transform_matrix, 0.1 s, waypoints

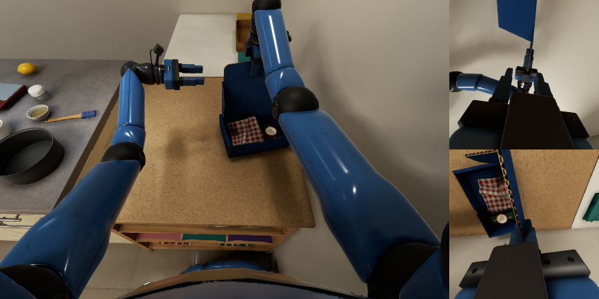R 779 -146 314, 17 2 -99, 97 16 17, 6. L 733 53 331, 12 -98 -13, 97 9 21, 44. Base. Head -3 54. Camera 103 -4 752, 58 -3 -81, -5 -100 0
right matrix: -0.166 0.971 0.171 0.779 0.986 0.164 0.022 -0.146 -0.006 0.172 -0.985 0.314; gripper: 0.006
left matrix: 0.199 0.973 0.117 0.733 0.156 0.086 -0.984 0.053 -0.967 0.214 -0.135 0.331; gripper: 0.044
base: 0.000 0.000 0.000
head: -0.049 0.950

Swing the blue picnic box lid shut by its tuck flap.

right matrix: -0.168 0.969 0.180 0.777 0.986 0.165 0.030 -0.141 0.000 0.183 -0.983 0.314; gripper: 0.000
left matrix: 0.203 0.972 0.119 0.733 0.163 0.087 -0.983 0.053 -0.965 0.219 -0.141 0.331
base: 0.000 -0.001 0.000
head: -0.051 0.944
